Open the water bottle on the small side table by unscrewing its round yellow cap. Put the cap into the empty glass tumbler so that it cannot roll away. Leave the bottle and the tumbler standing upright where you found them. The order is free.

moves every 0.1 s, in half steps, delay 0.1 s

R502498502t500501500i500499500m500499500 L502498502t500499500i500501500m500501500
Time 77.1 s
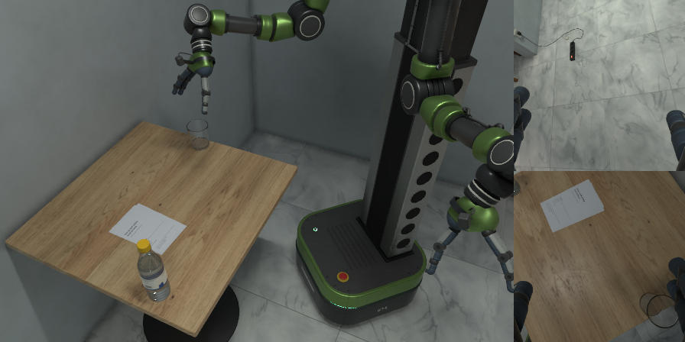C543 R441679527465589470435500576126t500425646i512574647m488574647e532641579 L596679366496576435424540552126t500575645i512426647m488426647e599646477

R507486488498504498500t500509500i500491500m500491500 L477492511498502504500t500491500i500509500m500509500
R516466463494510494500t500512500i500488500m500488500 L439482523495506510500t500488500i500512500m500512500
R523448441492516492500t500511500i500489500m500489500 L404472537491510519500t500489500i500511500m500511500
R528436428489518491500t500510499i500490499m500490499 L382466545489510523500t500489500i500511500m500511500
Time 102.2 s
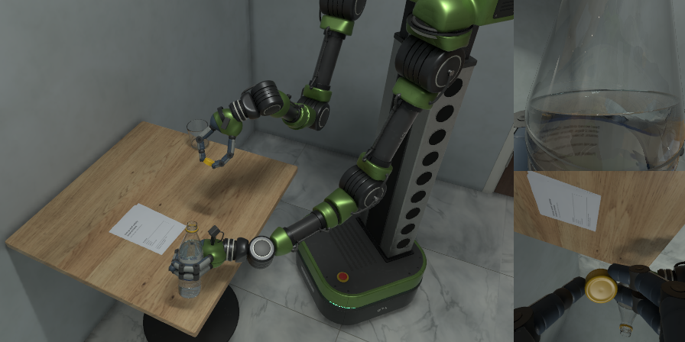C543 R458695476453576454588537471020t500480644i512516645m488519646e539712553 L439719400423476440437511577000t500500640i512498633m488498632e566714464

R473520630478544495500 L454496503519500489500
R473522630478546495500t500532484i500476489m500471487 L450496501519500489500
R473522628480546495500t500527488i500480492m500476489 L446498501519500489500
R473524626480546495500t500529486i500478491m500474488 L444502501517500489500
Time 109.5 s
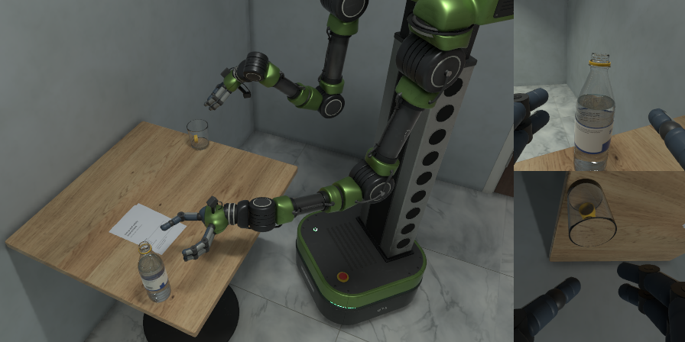C543 R450710571426567489504487401035t500473645i512525646m488525646e556721585 L440716421421500439439500579096t500557645i512444646m488444646e575718473

hold
hold
hold
hold
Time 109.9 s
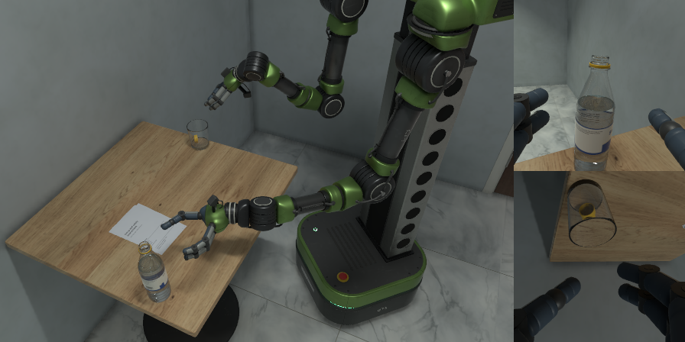C543 R450710571426567489504487401035t500473645i512525646m488525646e556721585 L440715421421500439439500579096t500557645i512444646m488444646e575718473

L502498500
hold
hold
hold
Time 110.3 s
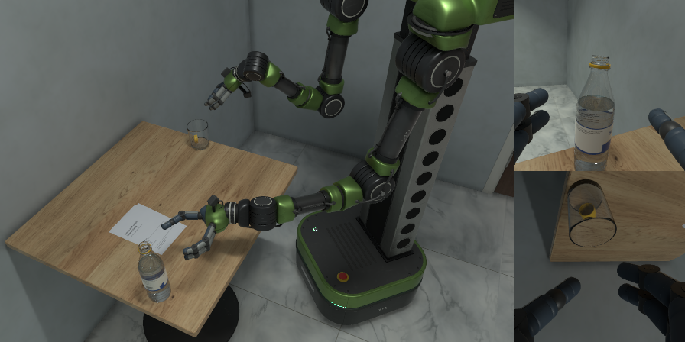C543 R450710571426567489504487401035t500473645i512525646m488525646e556721585 L440715421421500439439500579096t500557645i512444646m488444646e575718473

hold
hold
hold
hold
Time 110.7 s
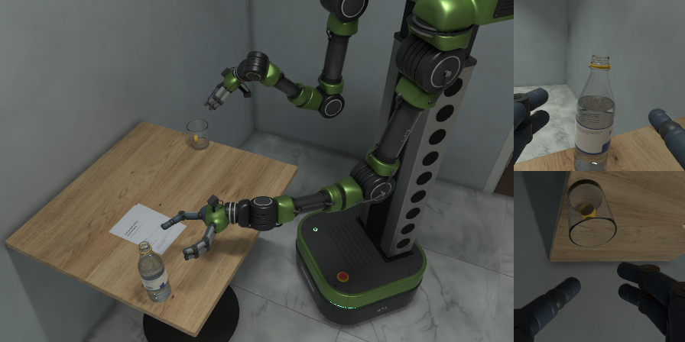C543 R450710571426567489504487401035t500473645i512525646m488525646e556721585 L440715421421500439439500579096t500557645i512444646m488444646e575718473

done
